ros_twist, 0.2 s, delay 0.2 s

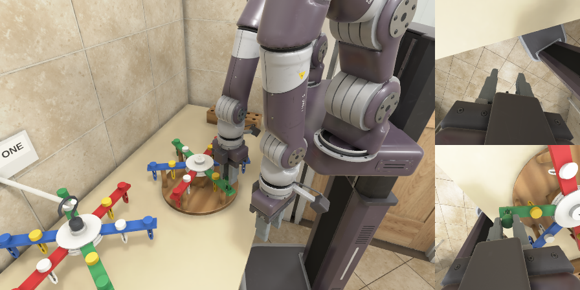R 305 80 958, 0 -1 -100, 71 -70 1, 23. L 221 283 986, -1 -1 -100, -71 -70 1, 38. Base. Camera 337 657 1465, 0 -83 -56, -100 -1 1

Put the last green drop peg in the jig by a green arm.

right_twist: {linear: {x: 0.000, y: 0.000, z: 0.000}, angular: {x: 0.00, y: 0.00, z: 0.00}}
right_gripper: {position: 0.000}
left_twist: {linear: {x: 0.000, y: 0.000, z: 0.000}, angular: {x: 0.00, y: 0.00, z: 0.00}}
left_gripper: {position: 0.038}
cmd_vel: {linear: {x: 0.000, y: 0.000}, angular: {z: 0.00}}
